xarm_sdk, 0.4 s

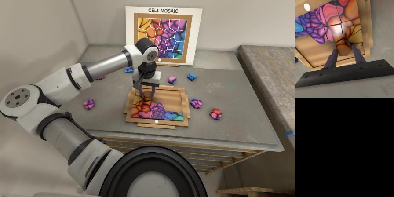R 639 47 65, 0 0 -100, 8 100 0, 46. Base. Head 5 53. Camera 244 7 548, 60 5 -80, 9 -100 0
arm.set_servo_cartesian([639.1, 46.6, 64.8, 180.0, 0.0, 175.1])
arm.set_gripper_position(357)
base.move(0.0, 0.0, 0.0)
head.move(5.2, 53.1)

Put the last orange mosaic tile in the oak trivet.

arm.set_servo_cartesian([638.2, 46.6, 58.1, 180.0, 0.0, 175.1])
arm.set_gripper_position(323)
base.move(-0.1, -0.1, 0.0)
head.move(5.1, 53.0)
